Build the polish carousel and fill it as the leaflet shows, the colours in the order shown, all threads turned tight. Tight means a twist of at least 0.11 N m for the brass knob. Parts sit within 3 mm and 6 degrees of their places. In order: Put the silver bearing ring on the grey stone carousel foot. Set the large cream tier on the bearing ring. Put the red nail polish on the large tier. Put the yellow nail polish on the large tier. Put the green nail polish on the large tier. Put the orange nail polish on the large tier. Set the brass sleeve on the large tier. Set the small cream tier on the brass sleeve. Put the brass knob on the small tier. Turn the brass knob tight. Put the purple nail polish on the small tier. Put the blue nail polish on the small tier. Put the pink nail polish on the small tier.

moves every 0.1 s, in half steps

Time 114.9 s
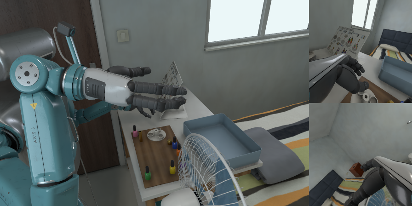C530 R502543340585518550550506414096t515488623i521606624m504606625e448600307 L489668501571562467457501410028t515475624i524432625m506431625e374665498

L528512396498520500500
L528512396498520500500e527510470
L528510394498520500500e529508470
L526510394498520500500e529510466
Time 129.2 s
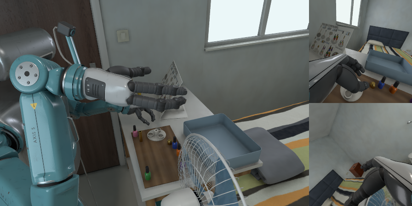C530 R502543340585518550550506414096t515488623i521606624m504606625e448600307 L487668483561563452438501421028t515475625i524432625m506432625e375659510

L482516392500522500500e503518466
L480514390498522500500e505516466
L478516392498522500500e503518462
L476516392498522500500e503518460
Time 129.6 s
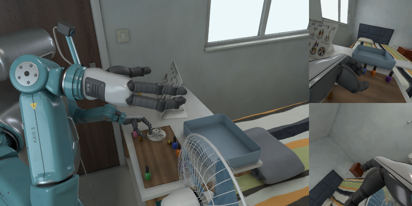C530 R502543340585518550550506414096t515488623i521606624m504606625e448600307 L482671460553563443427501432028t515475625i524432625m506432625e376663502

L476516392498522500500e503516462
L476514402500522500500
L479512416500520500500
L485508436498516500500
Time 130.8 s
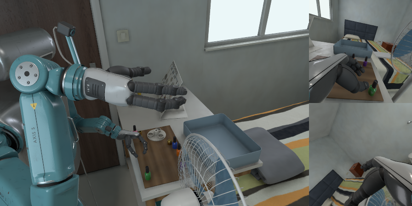C530 R502543340585518550550506414096t515488623i521606624m504606625e448600307 L475675433541562433415500448028t515475625i524432625m506432625e377667492

L504508492
L510516482
L519524468
L523532462
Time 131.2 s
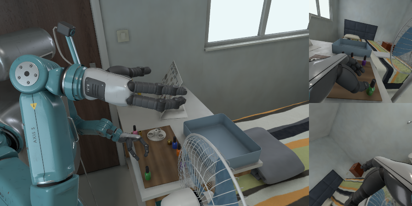C530 R502543340585518550550506414096t515488623i521606624m504606625e448600307 L478678429541562433415500448028t515475625i524432625m506432625e378668488

L521532462
L517526470e516504478
L512520476e518502490
L510516482t500496500i500502500m500503500e518500496
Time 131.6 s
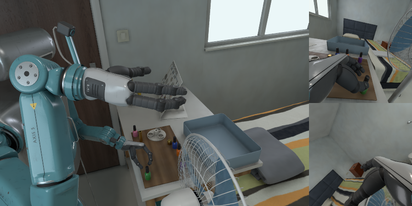C530 R502543340585518550550506414096t515488623i521606624m504606625e448600307 L481683423541562433415500448028t515475625i524432625m506432625e382669483

L510514484t500494500i500505500m500505500e516500500
L508510488t500494500m500505500e516500502
L504506494t500495500i500505500m500505500
Lt500495500i500505500m500505500
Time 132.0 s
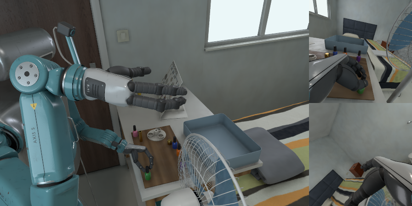C530 R502543340585518550550506414096t515488623i521606624m504606625e448600307 L483686420541562433415500448016t515468625i524437625m506437625e385669483

Lt500495500i500505500m500505500
L500500500t500499500i500505500m500503500
Lt500496498i500501499
Lt501491497i499502499m500503498
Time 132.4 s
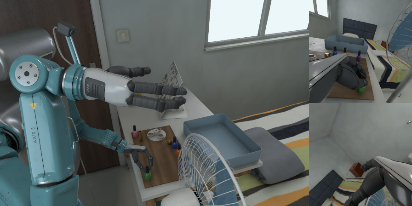C530 R502543340585518550550506414096t515488623i521606624m504606625e448600307 L483686420541562433415500448012t515468625i524441626m507440626e385669483

Lt501485495i499504498m500505497
Li499506498m499506497
Lt501487496
hold
hold
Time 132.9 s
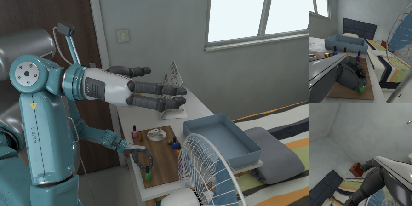C530 R502543340585518550550506414096t515488623i521606624m504606625e448600307 L483686420541562433415500448010t515465624i524441625m506440625e385669483

L500486500
L500468500
L502446504
L502432510
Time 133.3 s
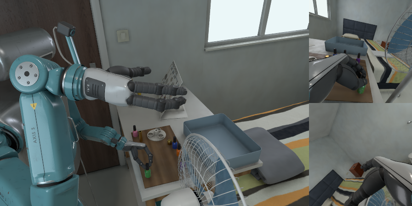C530 R502543340584518550550506414096t515488623i521606624m504606625e448600307 L483681420541562433415500448010t515465624i524441625m506440625e386669483

L500430526500498500500
L499436546500492500500e514496522
L501454574500484500500e499494532
L502470594500478500500e485492538
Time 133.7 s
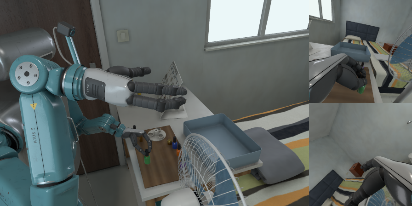C530 R502543340584518550550506414096t515488623i521606624m504606625e448600307 L483666430545562436418500443010t515465624i524441625m506440625e388669487

L502484608500476500500e473490542
L500490610500476500500e471488544
L500496610500476500500e471488546
L502496610500476500500e473486544
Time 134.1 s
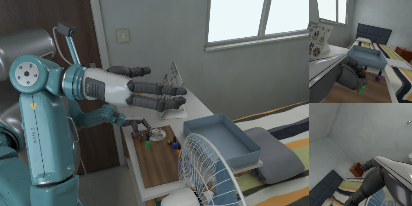C530 R502543340584518550550506414096t515488623i521606624m504606625e448600307 L484664453555562444429500429010t515465624i524441625m506440625e382666496

L502494610502476500500e473484540
L502494610502474500500e475482538
L498494610500474500500
L496494610500476500500
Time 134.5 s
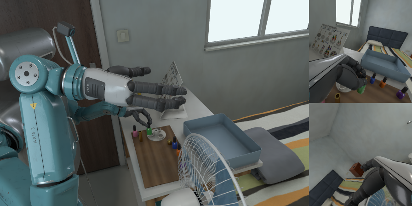C530 R502543340584518550550506414096t515488623i521606624m504606625e448600307 L484663477564562455443500418010t515465624i524441625m506440625e377662505

L492494610500476500500
L488494610502474500500e474482528
L484494610502474500500e472480526
L482494608500474500500e472482522
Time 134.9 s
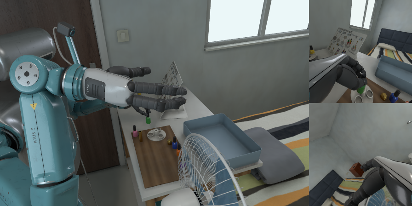C530 R502543340584518550550506414096t515488623i521606624m504606625e448600307 L483662498570562466456500410010t515465624i524441625m506440625e371658511

L476494608500474500500e472482516
L472494606500474500500e470484513
L468494605502476500500e472484510
L464494603502476500500e472486508
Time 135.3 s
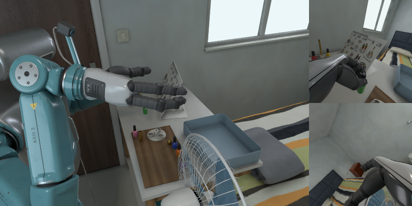C530 R502543340584518550550506414096t515488623i521606624m504606625e448600307 L477660524576562480475500403010t515465624i524441625m506440625e365654514

L460496601500474500500e474486506
L458496601500474500500e476486506
L454494601502476500500e476488504
L450494599502476500500e478488502
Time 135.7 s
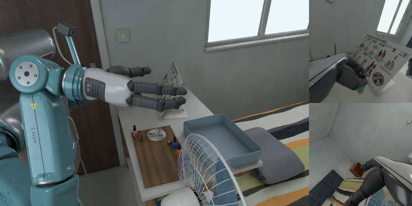C530 R502543340584518550550506414096t515488623i521606624m504606625e448600307 L469659543578562492490500400010t515465624i524441625m506440625e359651515

L446494595500476500500e478488502
L444494593500476500500e480488502
L442494593500476500500e484490502
L442494593500476500500e488490502
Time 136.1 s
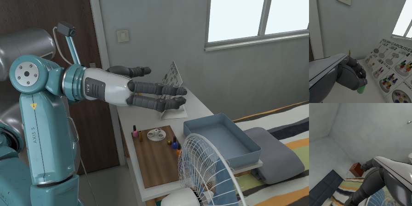C530 R502543340584518550550506414096t515488623i521606624m504606625e448600307 L456658566578562507509500400010t515465624i524441625m506440625e354648516

L440494593502476500500e490490504
L440496593502474500500e494490508
L440496593500474502500t501488496i498507497m500507497
L442494593500476500500
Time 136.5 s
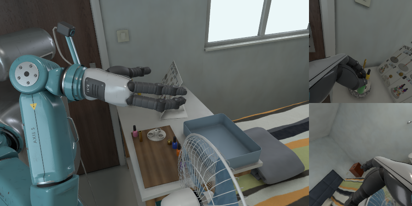C530 R502543340584518550550506414096t515488623i521606624m504606625e448600307 L444657587575562521527500404010t515465624i524441625m506440625e352646517

L448498593500476500500
L456506593502474500500e522492520
L481520584502478500500
L505534568500486500500
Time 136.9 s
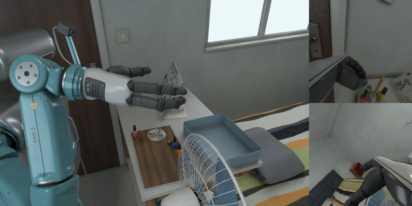C530 R502543340584518550550506414096t515488623i521606624m504606625e448600307 L435658606571562533542500409010t515465624i523441625m506441625e357644521

L529542551
L543548539
L550548529
L548544521
